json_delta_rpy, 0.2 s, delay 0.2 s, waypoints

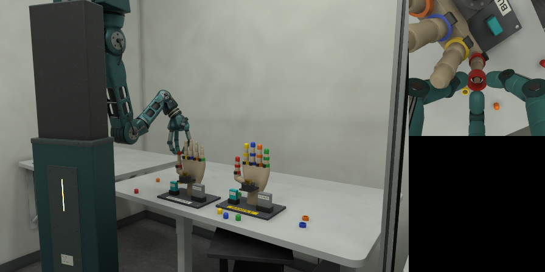R 384 -136 193, -1 0 -100, -12 99 0, 19, tips 0 -20 152, 18 10 152, -11 6 149. Base. Camera -947 -744 459, 93 34 -14, 34 -94 0

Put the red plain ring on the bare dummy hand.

{"arm": {"position": {"x": 0.2, "y": 0.0, "z": -16.0}, "grip": 0.03, "thumb": {"thumb_x": 0.0, "thumb_y": 5.2, "thumb_z": -2.1}, "index": {"index_x": -7.1, "index_y": -3.7, "index_z": -3.0}, "middle": {"middle_x": -0.9, "middle_y": 0.4, "middle_z": 0.5}}, "base": {"forward": -0.1, "left": 0.0, "turn_left": 0.0}}
